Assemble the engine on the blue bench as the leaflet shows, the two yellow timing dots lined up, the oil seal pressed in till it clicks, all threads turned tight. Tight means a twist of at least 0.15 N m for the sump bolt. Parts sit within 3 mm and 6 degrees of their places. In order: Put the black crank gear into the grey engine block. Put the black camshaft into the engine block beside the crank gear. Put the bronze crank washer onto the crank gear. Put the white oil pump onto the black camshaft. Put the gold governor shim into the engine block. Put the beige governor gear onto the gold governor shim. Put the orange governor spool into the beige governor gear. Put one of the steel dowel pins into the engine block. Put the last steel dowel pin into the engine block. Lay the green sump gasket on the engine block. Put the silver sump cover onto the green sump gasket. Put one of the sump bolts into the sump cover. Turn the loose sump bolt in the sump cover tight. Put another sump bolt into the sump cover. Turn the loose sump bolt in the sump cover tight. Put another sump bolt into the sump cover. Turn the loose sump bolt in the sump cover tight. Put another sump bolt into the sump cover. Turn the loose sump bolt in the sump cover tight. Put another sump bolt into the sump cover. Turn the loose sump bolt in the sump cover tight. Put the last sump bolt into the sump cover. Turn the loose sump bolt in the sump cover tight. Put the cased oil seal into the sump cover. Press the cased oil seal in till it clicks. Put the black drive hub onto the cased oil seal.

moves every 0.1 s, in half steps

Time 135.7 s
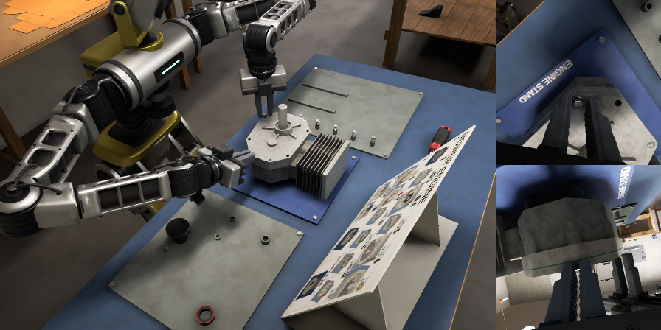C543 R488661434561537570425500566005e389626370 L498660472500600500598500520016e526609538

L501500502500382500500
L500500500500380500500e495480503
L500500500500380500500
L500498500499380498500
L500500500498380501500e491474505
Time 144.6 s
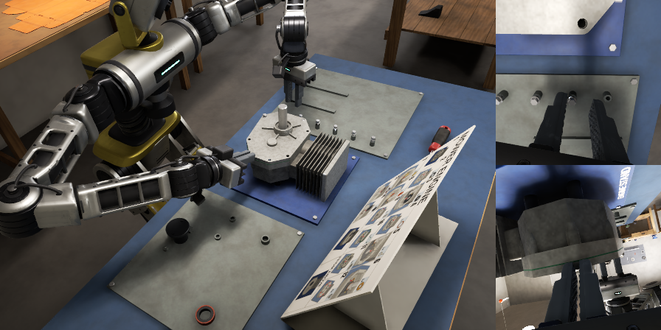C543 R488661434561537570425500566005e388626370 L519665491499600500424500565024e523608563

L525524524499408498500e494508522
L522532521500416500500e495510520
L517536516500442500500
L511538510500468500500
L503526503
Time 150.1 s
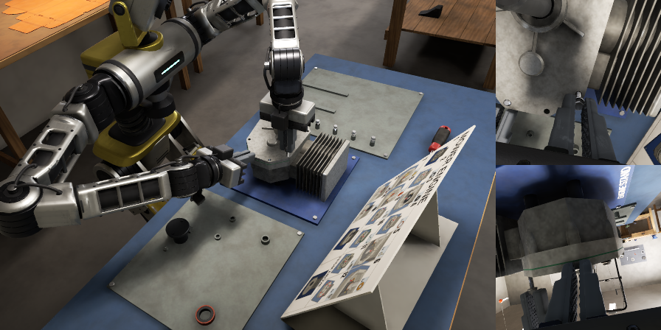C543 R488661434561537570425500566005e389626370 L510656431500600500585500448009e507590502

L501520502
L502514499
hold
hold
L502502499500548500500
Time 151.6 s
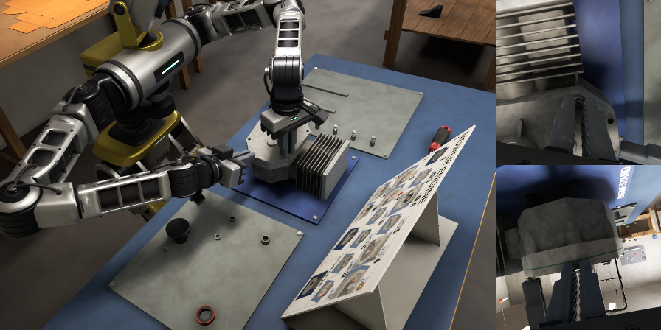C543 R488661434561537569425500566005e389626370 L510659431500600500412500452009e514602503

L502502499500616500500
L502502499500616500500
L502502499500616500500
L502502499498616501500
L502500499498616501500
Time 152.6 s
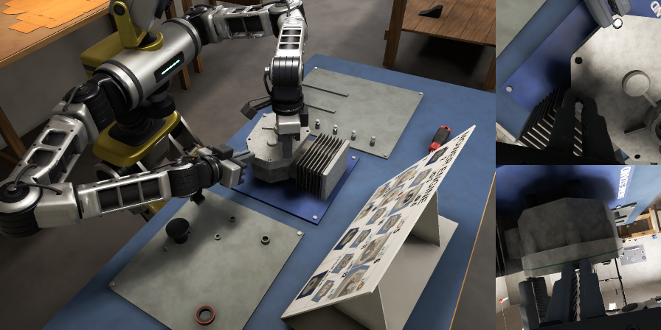C543 R488661434561537569425500566005e389626370 L510659431500600500511500599009e516609503

L502500499500618500500
L502500499500618500500
L502500499500616500500
L502500499500616500500
L502500499500608500500
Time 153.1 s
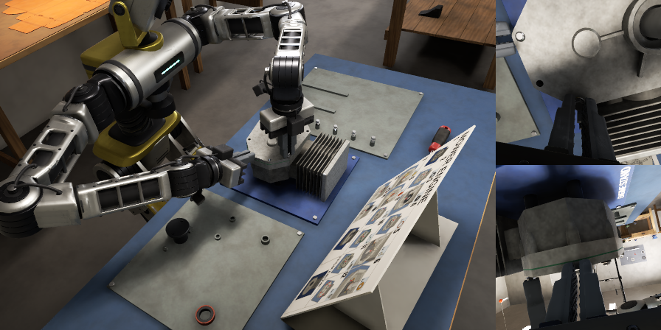C543 R488661434561537569425500566005e389626370 L510659431500600500593500536009e517611503

L502500499500568500500
hold
hold
L502500499498500501500
hold
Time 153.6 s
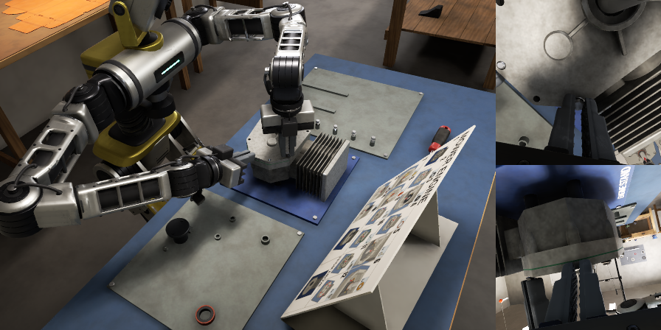C543 R488661434561537569425500566005e389626370 L510659431500600500600500506009e517612503

hold
L502500499500498500510
L502500499500498500507
L500500500500494500500
L500500500500468500500
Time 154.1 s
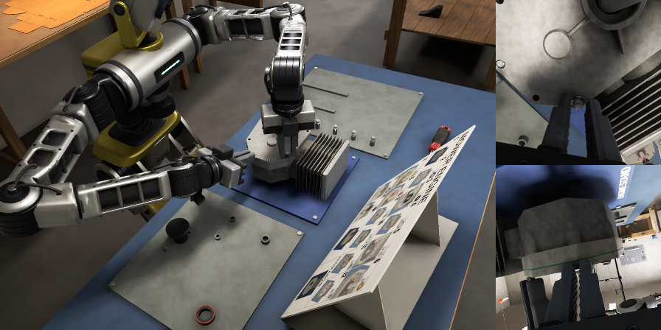C543 R488661434561537570425500566005e389626370 L510659431500600500600500508016e517612503

L501500502500436500500
L501500502500408500500
L501500502500390500500
L500500500500382500500
L500500500500380500500e496484501
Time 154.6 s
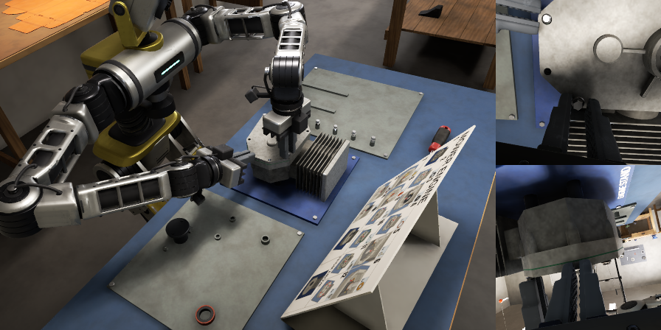C543 R488661434561537570425500566005e389626370 L510659431500600500559500581016e517611503

L500500500500380500500
L500500500500380500500
L502500499498380501500
L502498499498380501500
L501500502500380500500
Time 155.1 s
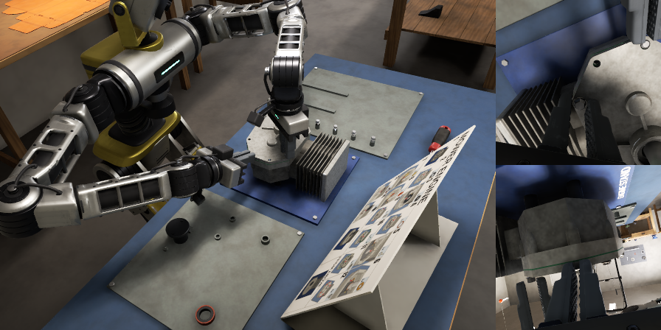C543 R488661434561537570425500566005e389626370 L510659431500600500453500588016e516607503

L501500502500380500500
L500500500500380500500
L500500500500380500500e494482502
L500500500500380500500
L501500502500380500500
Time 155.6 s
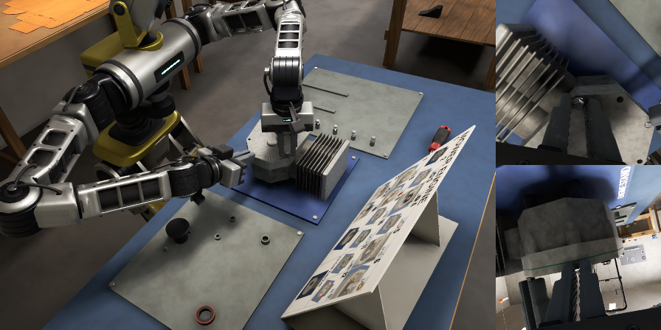C543 R488661434561537570425500566005e389626370 L510659431500600500400500495016e514603503

L501500502500380500500
L500500500500380500500
L500500500500380500500e490478501
L502500499500380500500
L502498499500380500500
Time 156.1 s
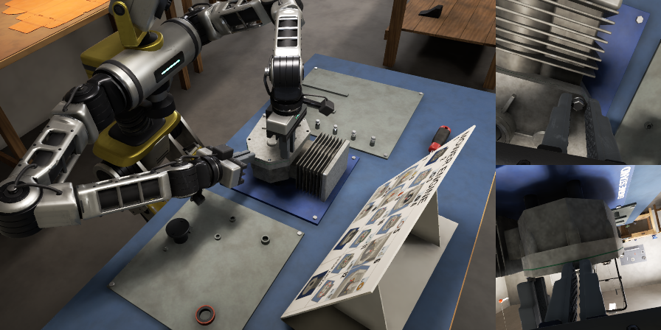C543 R488661434561537570425500566005e389626370 L510659431500600500461500408016e512599503

L501500502500380500500
L501500502500380500500
L500500500500388500500
L502498499500430500500
L501500502500476500500
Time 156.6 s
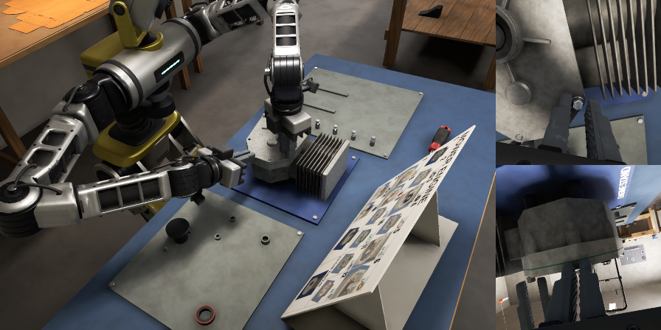C543 R488661434561537570425500566005e389626370 L510659431500600500554500416016e510594503

hold
L500500500500500500500
hold
L500500500500500500484
hold
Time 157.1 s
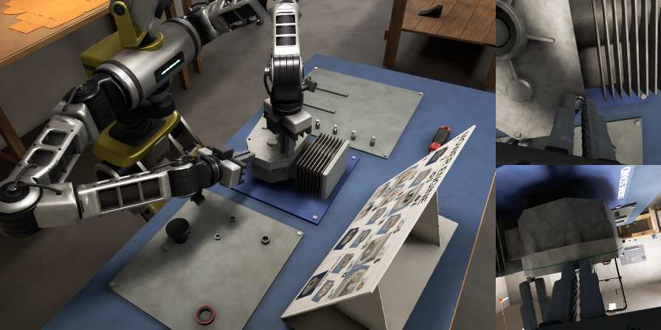C543 R488661434561537570425500566005e389626370 L510659431500600500556500417009e510594503

hold
hold
L502500499500506500500
L502500499500532500500
L502500499498564501500
L502500499498592501500
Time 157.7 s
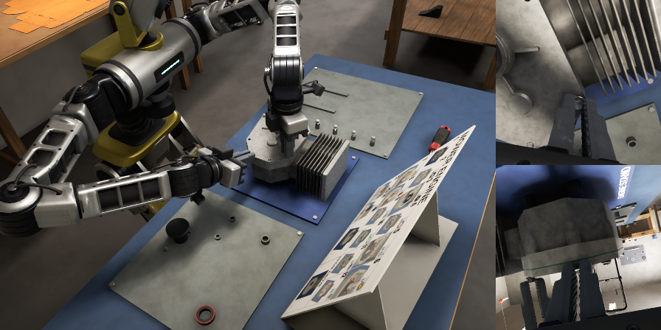C543 R488661434561537569425500566005e389626370 L510659431500600500526500403009e511596503

L502500499500610500500
L502500499500618500500
L502500499498620501500e509514502
L502500499498620501500
L502500499498620501500
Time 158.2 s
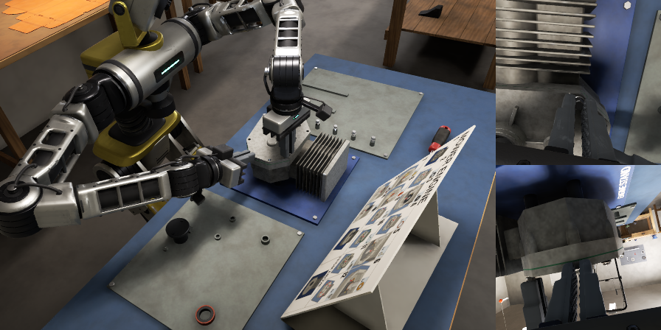C543 R488661434561537569425500566005e389626370 L510659431500600500425500434009e513600503

L502500499498620501500
L502500499498620501500
L502500499500620500500
L502500499500620500500
L502500499498620501500
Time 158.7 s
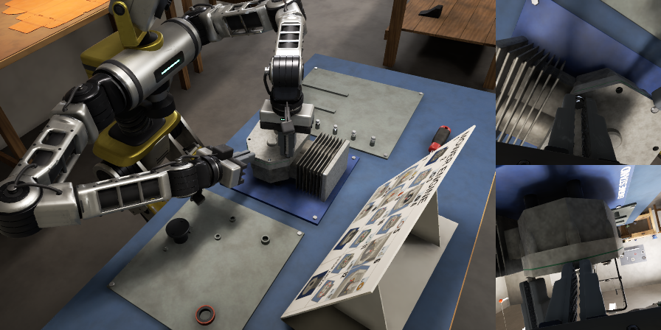C543 R488661434561537569425500566005e389626370 L510659431500600500408500539009e515605503

L502500499498620501500
L502502499500620500500
L502502499500620500500e500504500
L502502499500620500500
L502502499500620500500
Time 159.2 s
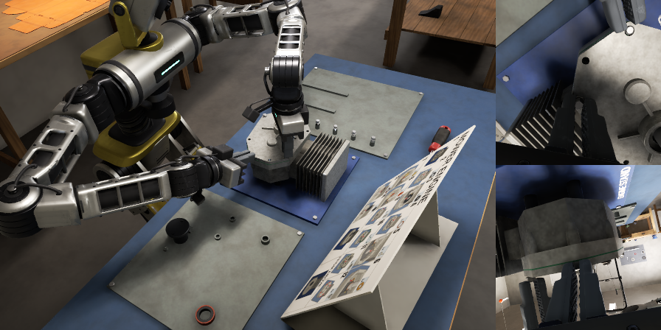C543 R488661434561537569425500566005e388626370 L510659431500600500496500600009e516608503

L502502499500620500500
L502502499500620500500
L502502499500620500500
L502502499500620500500
L502502499500620500500
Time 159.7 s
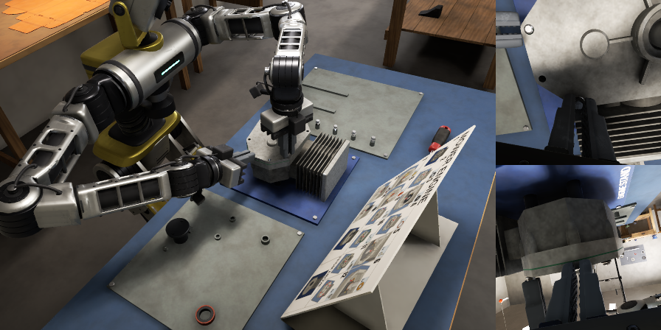C543 R488661434561537569425500566005e388626370 L510659431500600500588500547009e517611503

L502502499500612500500
L502502499500570500500
hold
hold
L502502499500500500500
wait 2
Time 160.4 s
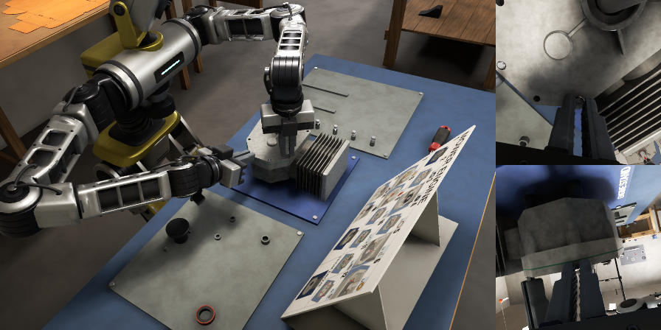C543 R488661434561537569425500566005e389626370 L510659431500600500600500506009e517612503

L502502499500498500510
L502502499500498500507
L500500500500494500500
L499500502500468500500
L501500502500436500500
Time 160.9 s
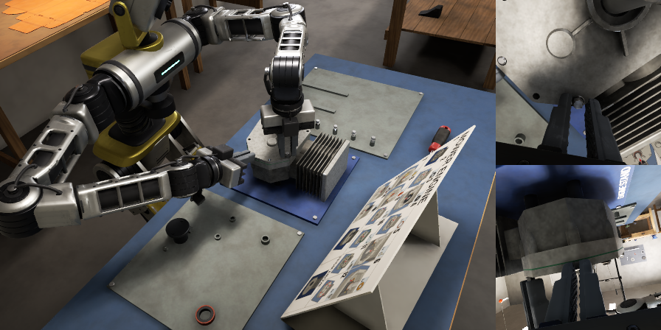C543 R488661434561537570425500566005e388626370 L510659431500600500599500516016e517612503

L502500499500408500500
L500500500500390500500
L501500502500382500500e499486502
L501500502500380500500
L500500500498380501500
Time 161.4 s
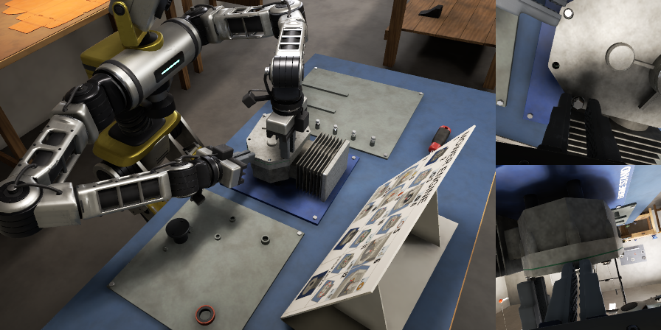C543 R488661434561537570425500566005e389626370 L510659431500600500539500592016e516610503

L500500500498380501500
L501500502500380500500
L500500500501380502500
L500500500500380500500e494482502
L502500501500380500500
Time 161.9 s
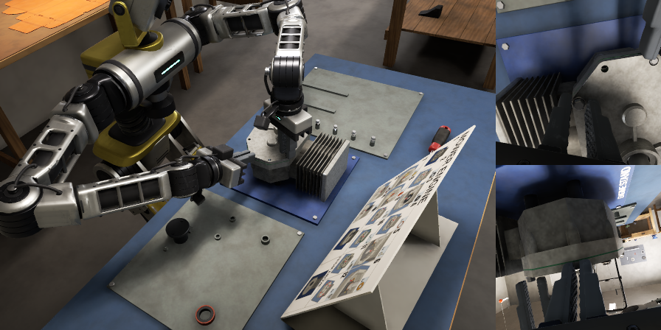C543 R488661434561537570425500566005e388626370 L510659431500600500434500575016e516607503

L500500500500380500500
L500500500500380500500
L500500500500380500500
L502500499500380500500
L501500502500380500500
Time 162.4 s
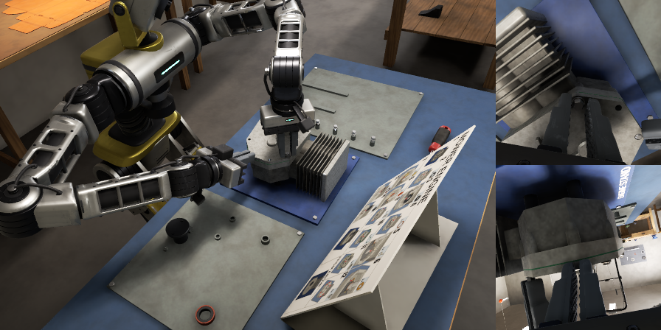C543 R488661434561537570425500566005e389626370 L510659431500600500404500473016e514603503

L501500502500380500500
L500500500500380500500e492480500
L500500500500380500500
L502500499500380500500
L501500502500380500500
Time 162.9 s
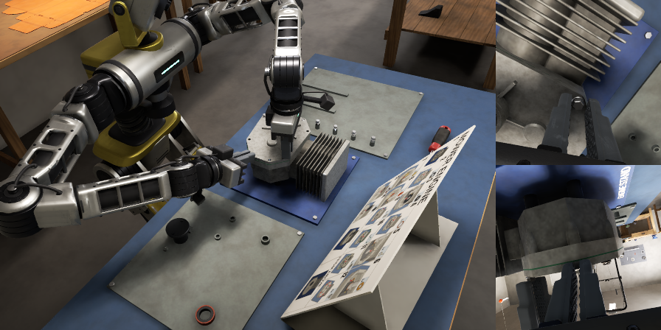C543 R488661434561537570425500566005e389626370 L510659431500600500483500401016e512598503

L500500500500380500500
L500500500500388500500
L502500499500430500500
L501500502500476500500
hold
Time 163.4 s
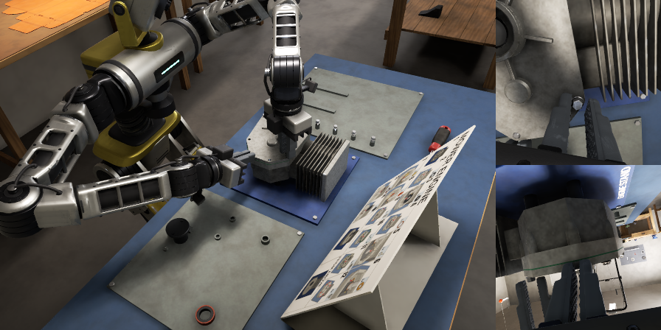C543 R488661434561537570425500566005e389626370 L510659431500600500556500417016e510595503

L502500501500500500500
L502500499500500500484
hold
hold
hold
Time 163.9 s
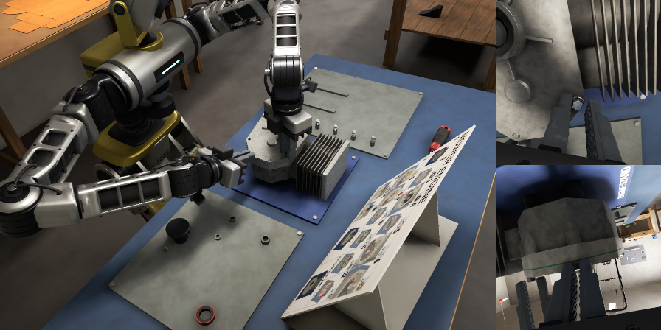C543 R488661434561537570425500566005e389626370 L510659431500600500556500417016e510595503

hold
hold
L502500499500506500500
L502500499500532500500
L502500499500564500500e502506501
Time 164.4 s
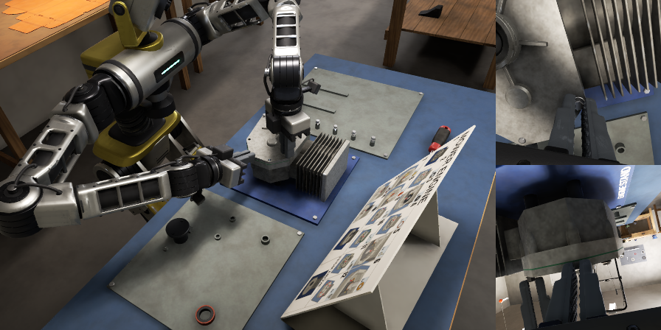C543 R488661434561537569425500566005e389626370 L510659431500600500541500409009e511596503

L502500499500592500500
L502500499500610500500
L502500499498618501500
L502500499498620501500
L502500499500620500500
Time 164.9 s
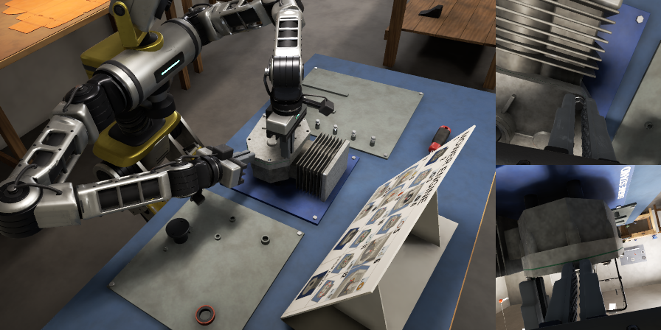C543 R488661434561537569425500566005e388626370 L510659431500600500442500419009e513600503

L502500499500620500500
L502500499500620500500
L502500499500620500500
L502500499500620500500e504510501
L502500499498620501500
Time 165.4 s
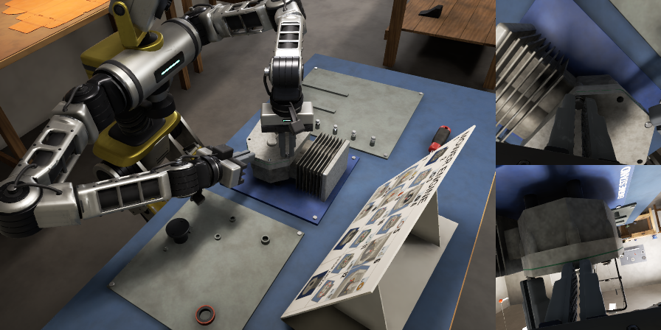C543 R488661434561537570425500566005e388626370 L510659431500600500402500518009e515604503

L502500499498620501500
L502500499500620500500
L502500499500620500500
L502500499500620500500
L502500499500620500500
